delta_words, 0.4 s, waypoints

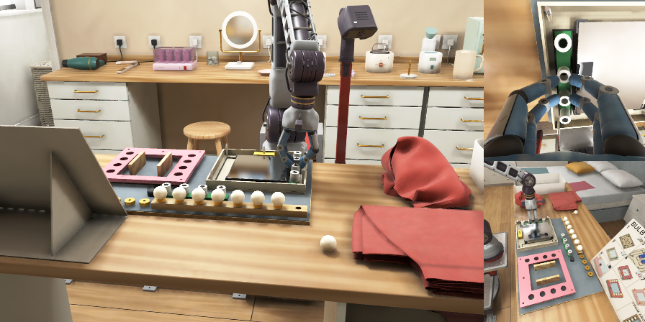R 136 457 1144, -7 100 2, -98 -7 16, 13, tips 18 -14 146, 18 14 146, -18 15 146, -18 -15 145. Base. Camera 1314, -1 37 93, 100 2 0

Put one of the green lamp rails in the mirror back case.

R left 2 down 3 tipnear 1 tipright 3 close 12t500512495i500483493m500481492r500518492 B500500500
